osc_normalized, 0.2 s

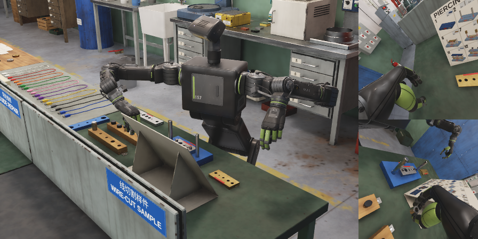R 404 -234 130, 18 7 -98, -6 100 6, 14, tips 14 30 124, 24 60 126, 7 59 125, -10 42 56, -22 42 51. L 436 396 209, -1 0 -100, -100 -1 1, 33, tips 15 -23 124, 23 -70 126, 6 -70 125, -10 -40 66, -21 -39 59. Base. Camera 1825 773 939, -81 -43 -41, -46 89 -3

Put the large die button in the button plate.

[-0.193, 0.230, -0.015, 0.000, 0.001, 0.204, 1.00, 0.000, 0.000, 0.000, 0.000, 0.000, 0.000, 0.000, 0.000, 0.000, 0.000, 0.000, 0.000, 0.000, 0.000, 0.000, -0.002, -0.001, 0.001, 0.000, 0.000, 0.000, 0.32, 0.000, 0.000, 0.000, 0.000, 0.000, 0.000, 0.000, 0.000, 0.000, 0.000, 0.000, 0.000, 0.000, 0.000, 0.000, 0.000, 0.000, 0.000]
